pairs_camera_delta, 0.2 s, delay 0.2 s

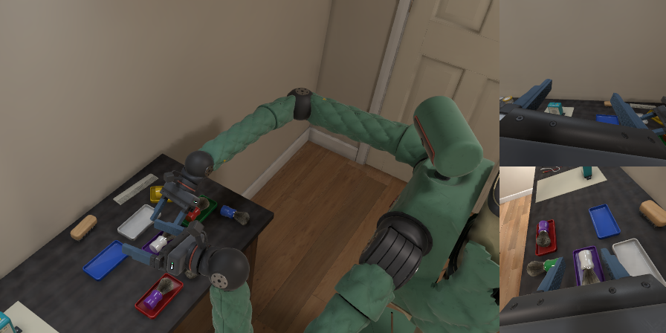R -262 173 1578, -52 85 -4, -79 -46 41, 67. L -232 155 1148, -90 -28 32, 41 -34 85, 110. Camera 1306, 7 -74 -67

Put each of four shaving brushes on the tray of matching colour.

R: position x=-13 y=+40 z=+17 rotation rx=-0.3 ry=+0.0 rz=-0.8 | L: position x=+0 y=+0 z=+0 rotation rx=+0.0 ry=+0.0 rz=+0.1
